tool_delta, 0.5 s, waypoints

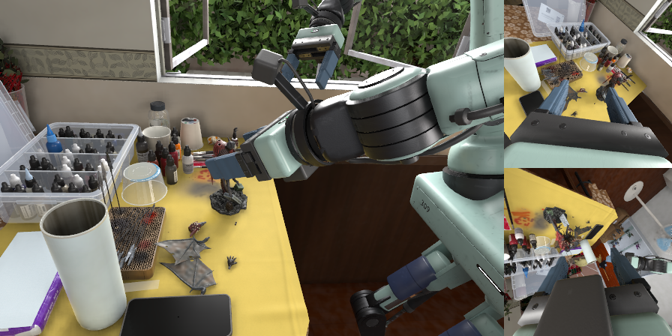R 119 180 659, -34 70 -63, 72 -25 -65, 82. L -9 212 384, -62 53 58, 60 -15 78, 70. Camera 459, 3 52 85, 100 -7 0

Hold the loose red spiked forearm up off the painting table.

R482508558497518477491 L443513630525487494490
